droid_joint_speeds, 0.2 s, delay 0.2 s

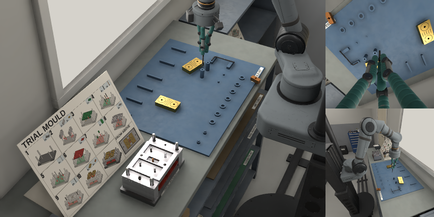R joints 59 -65 15 108 -18 66 -22, 463 -103 172, 0 0 -100, -16 99 0, 8. Torso joints 782. Base. Camera -126 1411 1331, 34 -66 -67, -89 -45 -1

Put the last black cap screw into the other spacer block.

[-0.42, -0.27, -0.05, 0.02, -0.01, 0.03, 0.13, 1.00, 0.000, 0.000, 0.000, 0.00]
